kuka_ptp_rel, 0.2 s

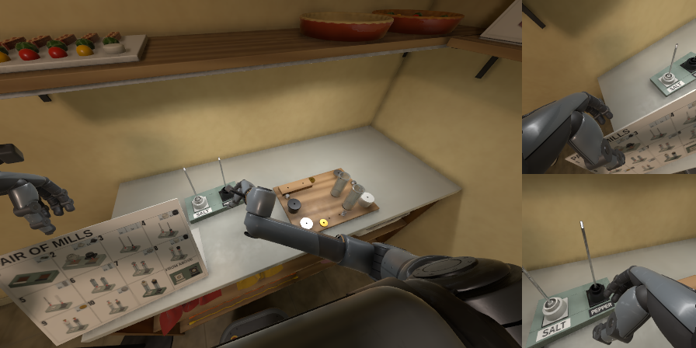R joints 14 32 -50 116 -4 -66 108, 532 -29 124, 23 57 -79, 87 -49 -9, 49, tips 17 8 124, 26 73 125, 6 75 125, -13 40 67. L joints 57 115 -55 114 -78 72 -146, 433 356 337, -34 -9 -94, -90 -26 35, 59, tips 17 -9 124, 27 -85 125, 6 -85 125, -16 -85 121. Torso joints 773. Base. Head -16 47. Camera 126 -22 678, 66 -19 -73, -28 -96 0

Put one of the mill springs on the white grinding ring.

R: PTP_REL {A1 -4.55, A2 3.71, A3 2.54, A4 4.15, A5 -2.14, A6 -2.86, A7 2.07}
R: GRIP(36.8)
R: SET_thumb({thumb_x -0.1, thumb_y 4.5, thumb_z 0.1})
L: PTP_REL {A1 0.10, A2 0.12, A3 0.09, A4 0.09, A5 0.10, A6 0.13, A7 0.01}
L: GRIP(59.8)
SET_torso({t1 -1.0})
